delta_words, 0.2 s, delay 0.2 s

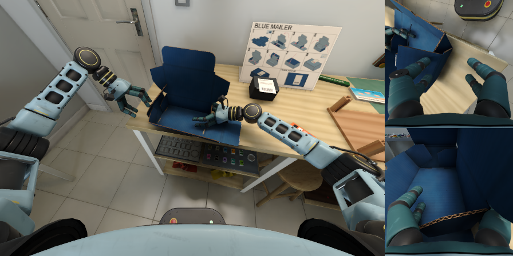R 37 438 417, -89 33 32, 34 -1 94, 95, tips 19 -56 131, 19 56 131, -19 57 131, -19 -57 131. L -220 383 402, 56 82 -11, -83 54 -18, 67, tips 18 41 131, 19 -41 131, -19 -42 131, -19 42 131. Base. Head 0 53. Camera 1267, 0 80 60, 100 0 0

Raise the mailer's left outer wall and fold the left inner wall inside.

R left 1 down 9 away 2 tipaway 2 tipright 2 close 1t500499500i500500501m500500500r500514502 L right 3 down 5 near 15 tipnear 4 ccw 19 tipright 8 open 1t500500500i500499500m500500500r500500500 B500500500
